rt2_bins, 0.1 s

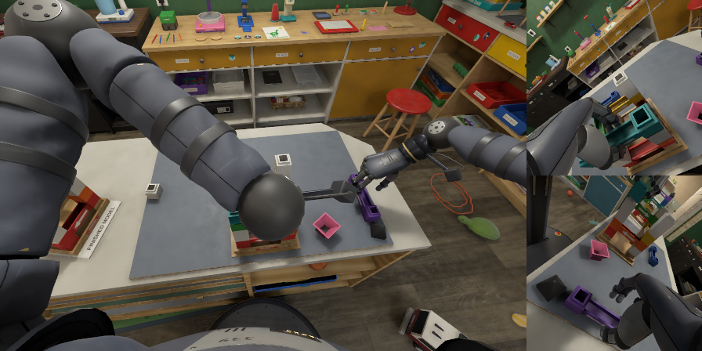R 502 -287 70, 0 0 -100, -17 99 0, 48, tips 15 15 124, 24 78 125, 6 78 125, -10 40 66, -21 39 60. L 346 15 205, 0 0 -100, -97 -24 0, 22, tips 15 -26 124, 24 -62 126, 6 -63 125, -10 -42 56, -22 -42 51. Base. Head 4 53. Camera 124 5 610, 60 4 -80, 7 -100 0

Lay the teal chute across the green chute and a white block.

0 128 128 128 128 128 128 127 128 128 128 128 128 128 128 128 128 128 128 128 128 128 128 128 128 126 128 128 128 234 128 128 128 128 128 128 128 128 128 128 128 128 128 128 128 128 128 128 128 128
